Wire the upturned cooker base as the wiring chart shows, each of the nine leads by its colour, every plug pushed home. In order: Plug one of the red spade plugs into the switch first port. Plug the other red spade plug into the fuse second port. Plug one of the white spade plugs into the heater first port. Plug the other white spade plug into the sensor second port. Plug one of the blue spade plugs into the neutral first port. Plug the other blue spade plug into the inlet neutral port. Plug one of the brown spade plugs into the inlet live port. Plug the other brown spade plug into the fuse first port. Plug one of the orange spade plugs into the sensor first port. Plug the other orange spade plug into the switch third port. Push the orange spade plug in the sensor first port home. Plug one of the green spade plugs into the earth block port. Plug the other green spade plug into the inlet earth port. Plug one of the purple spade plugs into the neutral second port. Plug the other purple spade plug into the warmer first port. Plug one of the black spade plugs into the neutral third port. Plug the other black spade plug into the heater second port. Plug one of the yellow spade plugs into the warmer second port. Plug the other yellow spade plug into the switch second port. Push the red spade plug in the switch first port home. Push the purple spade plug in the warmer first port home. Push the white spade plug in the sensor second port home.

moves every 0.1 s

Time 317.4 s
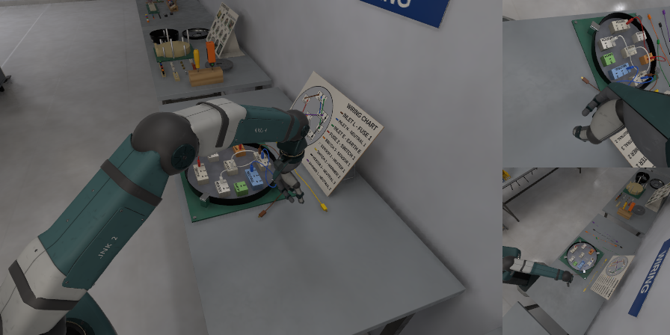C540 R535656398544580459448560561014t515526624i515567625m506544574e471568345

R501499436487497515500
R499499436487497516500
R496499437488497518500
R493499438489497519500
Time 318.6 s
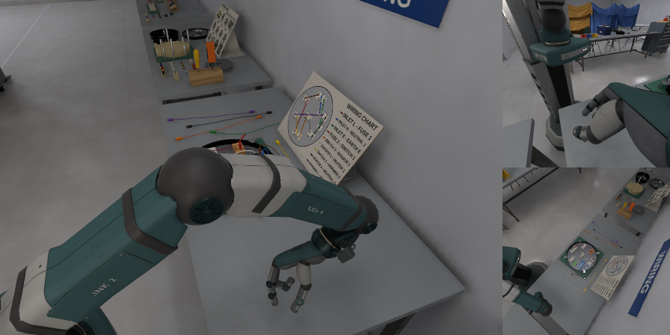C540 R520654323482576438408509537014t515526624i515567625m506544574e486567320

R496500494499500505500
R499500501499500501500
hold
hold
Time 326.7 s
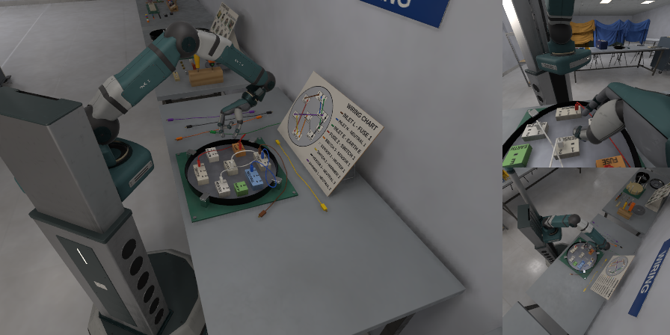C540 R483654480490574434401500515014t515526624i515567625m506544574e454568472

hold
hold
hold
hold
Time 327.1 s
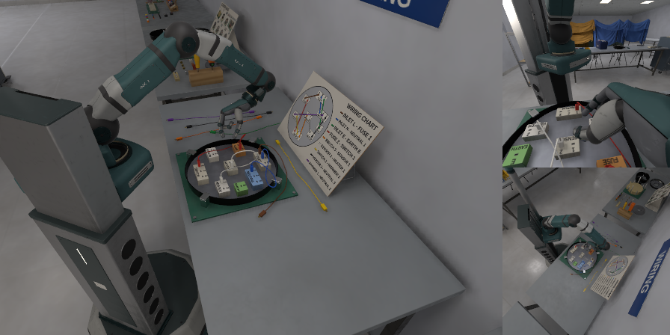C540 R483654479490574434401500515014t515526624i515567625m506544574e454568472

hold
hold
hold
R510501491500503500500
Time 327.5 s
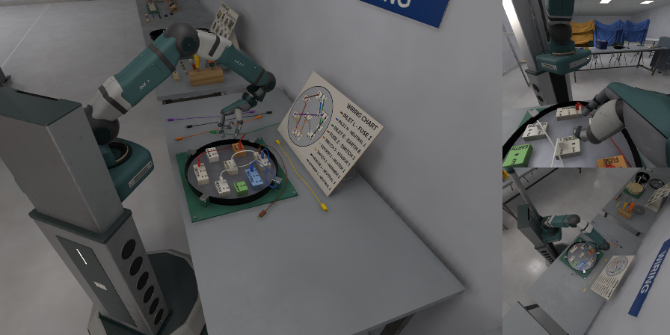C540 R483654479490574434401500515014t515526624i515567625m506544574e454568472

R522502481501507499500
R535504467502512499500
R541505458502514499500
R542506451502515498500
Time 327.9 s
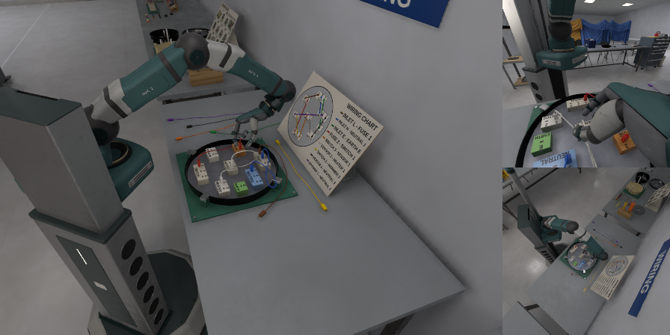C540 R497655464479576438405500532014t515526624i515567625m506544574e463573463

R540506448501516498500
R536505446501515498500
R533506446501514497500
R530508447501513496500
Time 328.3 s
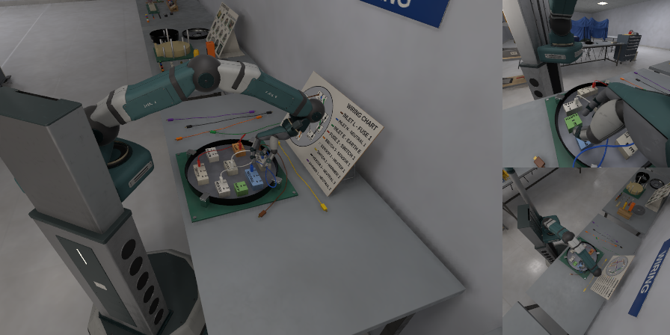C540 R512658442469578446415502552014t515526624i515567625m506544574e472582447

R527513449501512495500
R519527455501511497500
R511540463500509500500
R502545475500506503500
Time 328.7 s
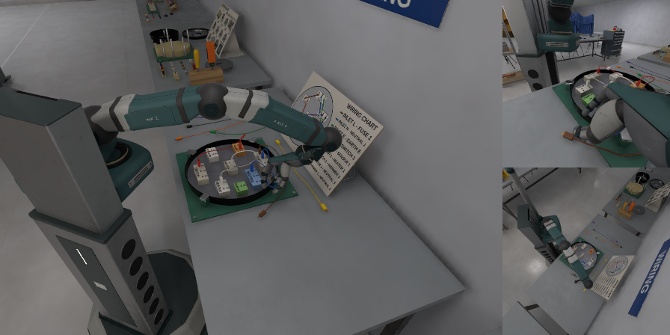C540 R518670423463579452423503564014t515526624i515567625m506544574e478596433

R496542486500503503500
R494533494500502503500
R495522498
R497512500500500501500
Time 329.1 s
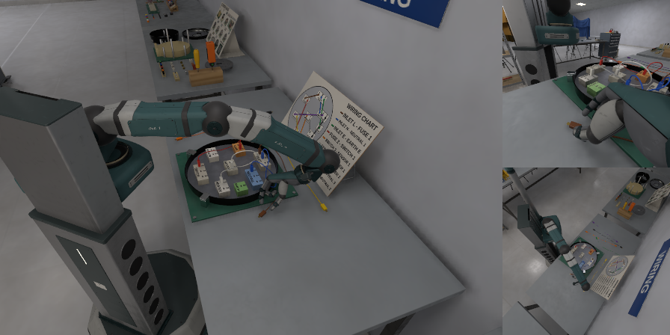C540 R516682420459578453425500566014t515526624i515567625m506544574e479608430

hold
hold
hold
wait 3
R499499500
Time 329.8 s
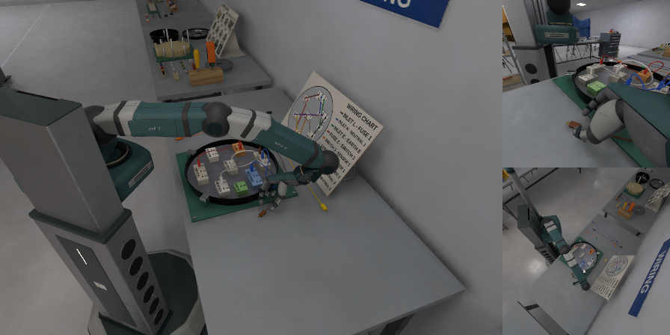C540 R516683420459578453425500566014t515526624i515567625m506544574e479608430

hold
hold
hold
R497505497500501500500i500499500
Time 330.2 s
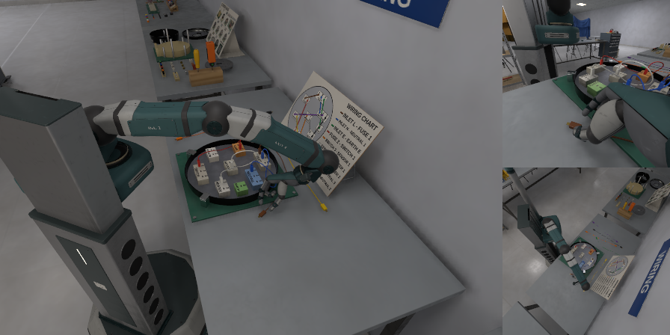C540 R516682420459578453425500566014t515526624i515567625m506544574e479608430

R495509494t500505499i500496499m500500499
R494513493500502500500t500503500i500497500m500499500
R495514494t500505499i500496499m500500499
R496513497t500500501i500499500m500500501
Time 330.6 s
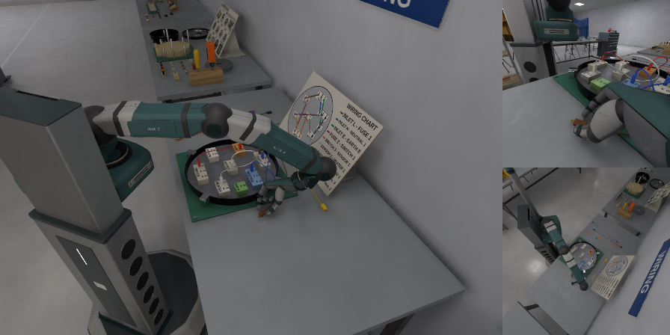C540 R514687418457578454426500568009t515530624i515564625m506543574e479608429

R498510499t500503499i500497499m500501500
Rt500507498i501493498m500500497
Rt499511497i501490497
R500505499t499510497m500500497
